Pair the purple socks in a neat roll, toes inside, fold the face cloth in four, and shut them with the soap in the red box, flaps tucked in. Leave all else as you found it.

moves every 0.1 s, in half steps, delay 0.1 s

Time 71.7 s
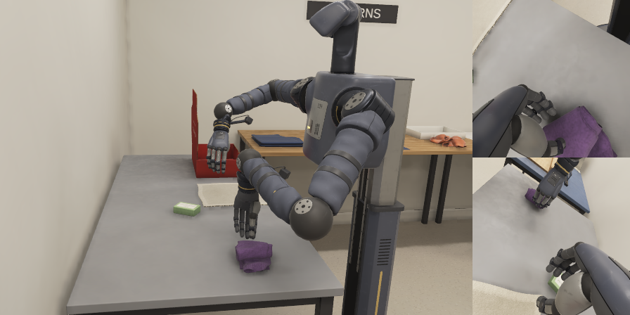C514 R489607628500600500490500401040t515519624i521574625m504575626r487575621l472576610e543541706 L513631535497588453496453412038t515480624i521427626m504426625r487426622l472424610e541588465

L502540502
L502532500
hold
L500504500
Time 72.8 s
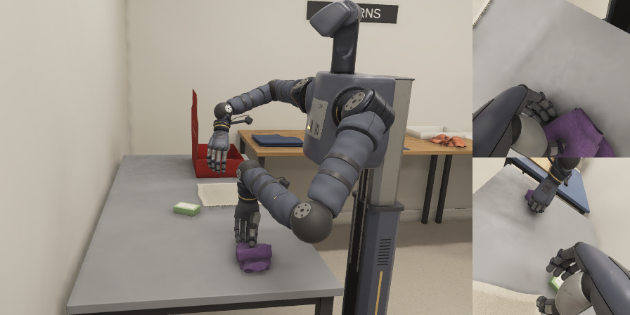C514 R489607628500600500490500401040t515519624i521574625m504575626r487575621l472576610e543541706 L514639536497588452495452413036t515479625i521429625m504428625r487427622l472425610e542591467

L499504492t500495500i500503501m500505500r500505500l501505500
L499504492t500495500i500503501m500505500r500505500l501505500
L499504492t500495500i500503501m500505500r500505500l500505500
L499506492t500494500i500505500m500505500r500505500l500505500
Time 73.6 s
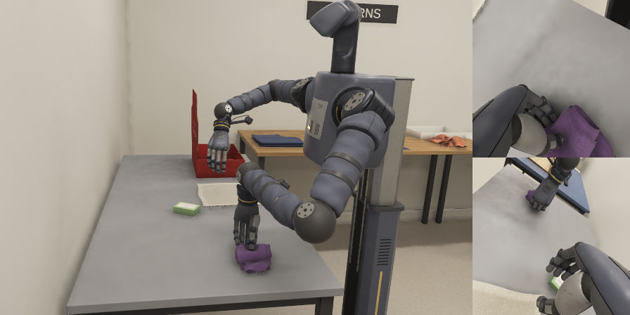C514 R489607628500600500490500401040t515519624i521574625m504575626r487575621l472576610e543541706 L513640534497587452495451413018t515472626i521439626m504440626r487440622l472438610e544590465

L501508488i500508499m500507499r500505500l500506500
L499508490t500495499i500508499m500507499r500505500l500506500
L499508492i500507499m500506499r500505500l500506499
L499506492i500507498m500507499r500506500l500505499
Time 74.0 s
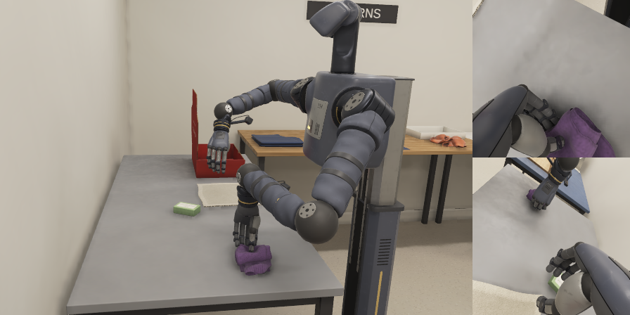C514 R489607628500600500490500401040t515519624i521574625m504575626r487575621l472576610e543541706 L513641532497587451495451413015t515476626i521446626m504446626r487446622l472446610e544590464

Lt501488498i499504499m501503499r500505500
L500502496t502471492i498512495m501506497
Lt505457483i498519491m501509494
L502498494506500500500t506454478i498523488m501512493
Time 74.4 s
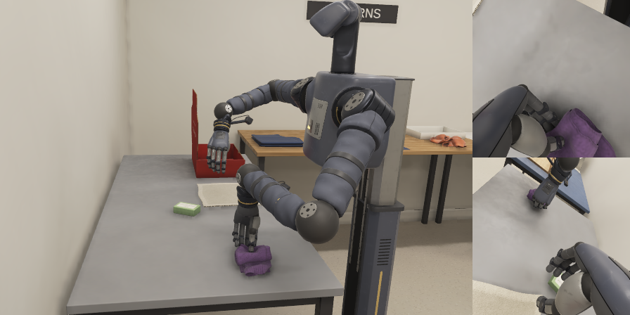C514 R489607628500600500490500401040t515519624i521574625m504575626r487575621l472576610e543541706 L513641532497587451495451413008t514473625i521451625m504450626r487452622l472451609e545589464

L501492490522500498500
L501488488534500497500m502512494
L503484486538498497500t506458478i497525487m501514493
L503480488538498499500t506458478
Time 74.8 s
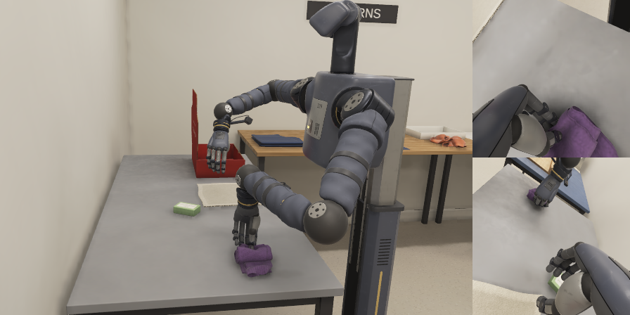C514 R489607628500600500490500401040t515519624i521574625m504575626r487575621l472576610e543541706 L513639531498593463494463407003t514467624i521449626m503449626r487453622l472451609e550587458

L503478490538500499500t506458478i497526486m503515492
L503478490538500497500
L501480488538498497500
L501480486538498499500i496527486
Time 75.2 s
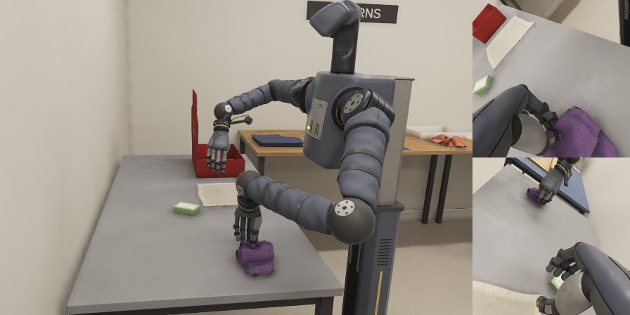C514 R489607628500600500490500401040t515519624i521574625m504575626r487575621l472576610e543541706 L514635529500600491494491401002t515466624i522448626m504448627r487453622l472451609e560582449

L501482484538498499500
L500484480538498497500
L502482474536498497500
L503480466536496499500m502517491
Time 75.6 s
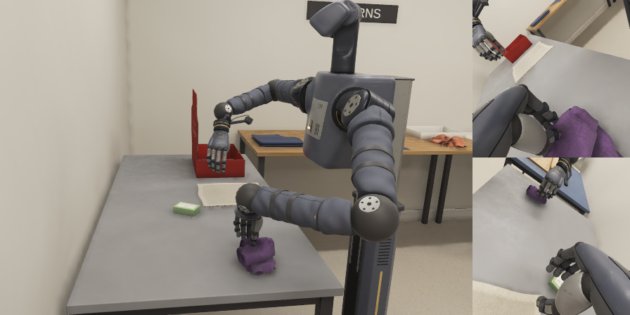C514 R489607628500600500490500401040t515519624i521574625m504575626r487575621l472576610e543541706 L514631527501598520496520402002t515465624i522447626m503448627r487453622l472451609e570578444

L502482456536494499500
L504490450536492499500m502517491
L504498448538492501500
L504510448538494501500
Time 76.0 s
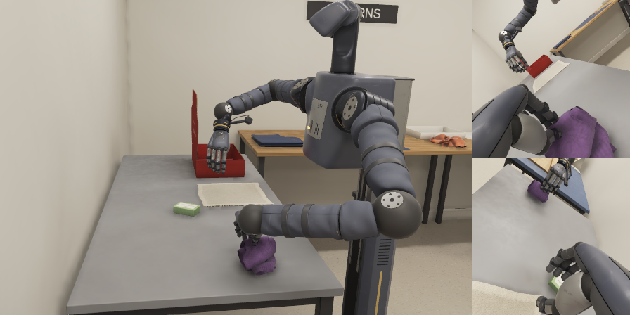C514 R489607628500600500490500401040t515519624i521574625m504575626r487575621l472576610e543541706 L515627518500589546500546411002t515464624i522447626m505448628r487453622l472451609e579575442

L504522448536494501500
L504528450530494502500e507524513
L504534455518498501500
L503530466508500499500
